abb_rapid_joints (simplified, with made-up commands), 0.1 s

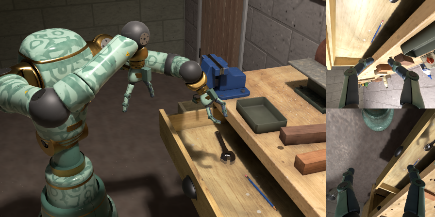R joints 104 12 -66 93 101 -115 -5, 357 23 379, 0 0 -100, 0 100 0, 83, tips 0 -50 96, 0 49 97. L joints 42 62 -29 120 44 -90 -59, 437 291 234, 57 19 -80, 3 97 25, 22, tips 0 17 96, 0 -16 97. Torso joints 347. Camera 960 -560 839, -58 65 -50, 75 66 -2
T_ROB_R: MoveAbsJ [103.9,11.9,-65.8,93.0,100.7,-115.2,-4.8], v10, fine, tool0;
T_ROB_R: g_MoveTo 83.2;
T_ROB_R: Set_thumb [0.0,-49.5,96.4];
T_ROB_R: Set_index [0.0,49.0,96.9];
T_ROB_L: MoveAbsJ [42.3,62.2,-29.5,120.5,43.8,-90.1,-58.5], v10, fine, tool0;
T_ROB_L: g_MoveTo 22.4;
T_ROB_L: Set_thumb [0.0,17.0,96.3];
T_ROB_L: Set_index [0.0,-16.3,96.9];
Set_torso [346.8];

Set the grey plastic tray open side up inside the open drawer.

T_ROB_L: MoveAbsJ [45.4,64.9,-30.7,115.7,48.1,-91.1,-69.9], v200, fine, tool0;
T_ROB_L: g_MoveTo 22.6;
T_ROB_L: Set_thumb [0.0,17.0,96.7];
T_ROB_L: Set_index [0.0,-16.6,97.0];
